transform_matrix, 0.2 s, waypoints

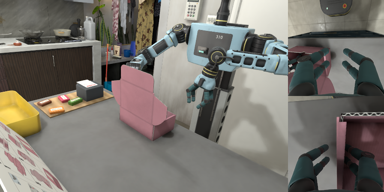R 536 -188 850, 0 0 -100, 6 100 0, 34, tips 18 -25 131, 19 25 131, -19 26 131, -19 -25 131. L 428 112 976, 7 -17 -98, 7 98 -17, 33, tips 18 25 131, 19 -25 131, -19 -25 131, -19 24 131. Base. Camera 1186 432 1334, -71 -58 -40, -66 75 8
right matrix: -0.998 0.060 0.002 0.536 0.060 0.998 -0.003 -0.188 -0.002 -0.003 -1.000 0.850; gripper: 0.034; thumb: 0.018 -0.025 0.131; index: 0.019 0.025 0.131; middle: -0.019 0.026 0.131; ring: -0.019 -0.025 0.131
left matrix: -0.995 0.072 0.073 0.428 0.059 0.983 -0.174 0.112 -0.085 -0.169 -0.982 0.976; gripper: 0.033; thumb: 0.018 0.025 0.131; index: 0.019 -0.025 0.131; middle: -0.019 -0.025 0.131; ring: -0.019 0.024 0.131
base: 0.000 0.000 0.000

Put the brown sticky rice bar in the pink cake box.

right matrix: -0.998 0.059 0.004 0.536 0.059 0.998 0.005 -0.185 -0.004 0.006 -1.000 0.899; middle: -0.019 0.025 0.131
left gripper: 0.034; middle: -0.019 -0.025 0.132; ring: -0.019 0.025 0.131
base: 0.000 0.000 -0.001
